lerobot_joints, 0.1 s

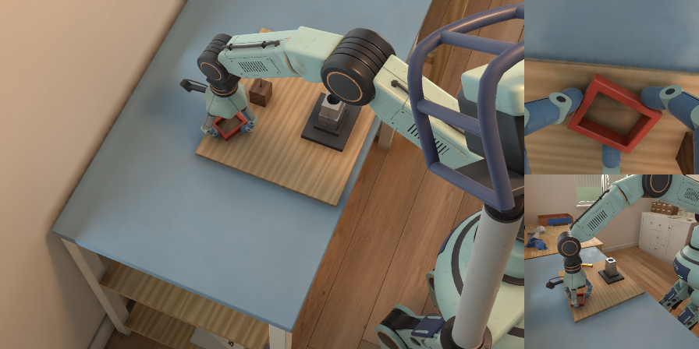R joints -14 60 62 -2 52 107, 608 164 807, -1 0 -100, -1 -100 0, 59, tips 0 -37 146, 33 19 146, -33 18 146. Torso joints 286. Base. Camera -162 729 2392, 35 -30 -89, -68 -74 -2
{"j1.pos": -14.5, "j2.pos": 59.8, "j3.pos": 61.9, "j4.pos": -2.1, "j5.pos": 51.6, "j6.pos": 106.5, "grip.pos": 41, "thumb_x.pos": 0.0, "thumb_y.pos": -36.8, "thumb_z.pos": 146.3, "index_x.pos": 32.9, "index_y.pos": 18.7, "index_z.pos": 146.5, "middle_x.pos": -32.8, "middle_y.pos": 18.5, "middle_z.pos": 146.4, "t1.pos": 285.9, "forward.pos": 0.0, "left.pos": 0.0, "turn_left.pos": 0.0}

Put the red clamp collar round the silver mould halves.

{"j1.pos": -14.5, "j2.pos": 59.8, "j3.pos": 61.9, "j4.pos": -2.0, "j5.pos": 51.7, "j6.pos": 106.4, "grip.pos": 26, "thumb_x.pos": 0.0, "thumb_y.pos": -23.3, "thumb_z.pos": 142.6, "index_x.pos": 14.0, "index_y.pos": 8.0, "index_z.pos": 140.5, "middle_x.pos": -14.0, "middle_y.pos": 8.8, "middle_z.pos": 140.6, "t1.pos": 285.9, "forward.pos": 0.0, "left.pos": 0.0, "turn_left.pos": 0.0}
